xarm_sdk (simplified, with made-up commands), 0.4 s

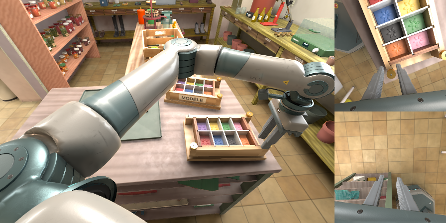R 746 -374 1001, 0 1 -100, -88 -48 0, 35. L 577 -75 950, 0 0 -100, 92 39 0, 34. Base. Head 34 45. Camera 125 43 1409, 58 40 -71, 56 -83 0
right.set_servo_cartesian([745.9, -374.0, 1000.9, -179.8, 0.4, -61.5])
right.set_gripper_position(230)
left.set_servo_cartesian([577.3, -75.1, 949.5, -179.9, -0.1, 112.9])
left.set_gripper_position(225)
base.move(0.0, 0.0, 0.0)
head.move(34.3, 44.7)

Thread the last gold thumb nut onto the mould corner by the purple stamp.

right.set_servo_cartesian([745.7, -373.0, 1001.3, -179.9, 0.2, -61.5])
left.set_servo_cartesian([531.5, 27.8, 961.3, -180.2, 0.1, 129.1])
base.move(-0.2, 0.1, 0.0)
